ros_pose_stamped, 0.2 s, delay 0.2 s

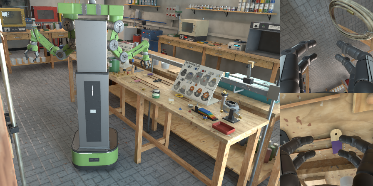R 302 -519 921, 6 -8 -99, 93 38 2, 51, tips 18 -33 132, 18 33 132, -18 34 133, -18 -33 133. L 214 608 1021, 10 29 -95, -8 95 29, 44, tips 18 30 146, 18 -30 146, -18 -30 147, -18 30 146. Base. Camera -2076 -183 1574, 92 -11 -37, -10 -99 5
right_pose: {position: {x: 0.3020, y: -0.5192, z: 0.9215}, orientation: {x: 0.558, y: 0.828, z: -0.019, w: 0.048}}
right_gripper: {position: 0.0505}
right_thumb: {thumb_x: 0.0183, thumb_y: -0.0332, thumb_z: 0.1324}
right_index: {index_x: 0.0184, index_y: 0.0334, index_z: 0.1322}
right_middle: {middle_x: -0.0184, middle_y: 0.0339, middle_z: 0.1329}
right_ring: {ring_x: -0.0184, ring_y: -0.0334, ring_z: 0.1327}
left_pose: {position: {x: 0.2135, y: 0.6085, z: 1.0206}, orientation: {x: -0.034, y: 0.987, z: 0.147, w: 0.054}}
left_gripper: {position: 0.0440}
left_thumb: {thumb_x: 0.0184, thumb_y: 0.0299, thumb_z: 0.1463}
left_index: {index_x: 0.0184, index_y: -0.0301, index_z: 0.1464}
left_middle: {middle_x: -0.0184, middle_y: -0.0300, middle_z: 0.1465}
left_ring: {ring_x: -0.0184, ring_y: 0.0301, ring_z: 0.1464}
base: {forward: 0.0000, left: 0.0000, turn_left: 0.000}

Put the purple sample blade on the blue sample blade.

right_pose: {position: {x: 0.3496, y: -0.5484, z: 0.8919}, orientation: {x: 0.494, y: 0.858, z: -0.054, w: 0.130}}
right_gripper: {position: 0.0508}
right_thumb: {thumb_x: 0.0183, thumb_y: -0.0336, thumb_z: 0.1325}
right_index: {index_x: 0.0184, index_y: 0.0336, index_z: 0.1322}
right_middle: {middle_x: -0.0184, middle_y: 0.0338, middle_z: 0.1330}
right_ring: {ring_x: -0.0184, ring_y: -0.0333, ring_z: 0.1327}
left_pose: {position: {x: 0.2139, y: 0.6090, z: 1.0201}, orientation: {x: -0.034, y: 0.987, z: 0.147, w: 0.055}}
left_gripper: {position: 0.0442}
left_thumb: {thumb_x: 0.0184, thumb_y: 0.0297, thumb_z: 0.1463}
left_index: {index_x: 0.0184, index_y: -0.0302, index_z: 0.1463}
left_middle: {middle_x: -0.0184, middle_y: -0.0307, middle_z: 0.1469}
left_ring: {ring_x: -0.0184, ring_y: 0.0303, ring_z: 0.1464}
base: {forward: 0.0000, left: -0.0001, turn_left: 0.000}
